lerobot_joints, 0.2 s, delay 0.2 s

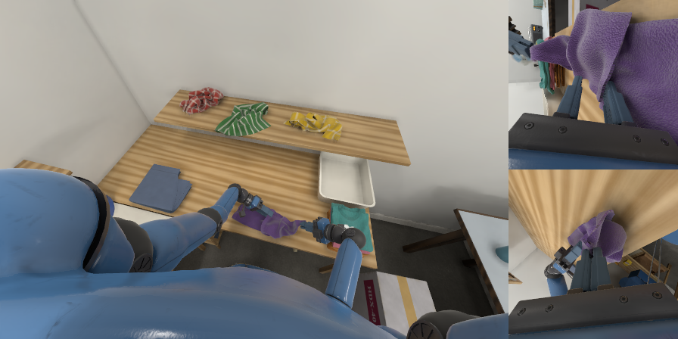R joints 18 -13 102 46 -86 -150, 399 -148 903, 27 67 -69, -67 -39 -64, 4. L joints 0 21 34 61 -84 -37, 442 24 825, -18 -87 -46, 10 45 -89, 34. Torso joints 801. Base. Camera 101 18 1716, 56 14 -82, 24 -97 0
{"right_j1.pos": 17.5, "right_j2.pos": -13.1, "right_j3.pos": 101.7, "right_j4.pos": 46.0, "right_j5.pos": -85.7, "right_j6.pos": -149.8, "right_grip.pos": 5, "left_j1.pos": 0.3, "left_j2.pos": 20.8, "left_j3.pos": 34.4, "left_j4.pos": 61.0, "left_j5.pos": -83.9, "left_j6.pos": -36.5, "left_grip.pos": 36, "t1.pos": 800.9, "forward.pos": 0.0, "left.pos": 0.0, "turn_left.pos": 0.0}

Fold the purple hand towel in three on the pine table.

{"right_j1.pos": 17.5, "right_j2.pos": -13.1, "right_j3.pos": 101.6, "right_j4.pos": 46.0, "right_j5.pos": -85.7, "right_j6.pos": -149.7, "right_grip.pos": 5, "left_j1.pos": -0.5, "left_j2.pos": 20.9, "left_j3.pos": 33.9, "left_j4.pos": 61.5, "left_j5.pos": -83.2, "left_j6.pos": -36.5, "left_grip.pos": 36, "t1.pos": 800.9, "forward.pos": 0.0, "left.pos": 0.0, "turn_left.pos": 0.0}
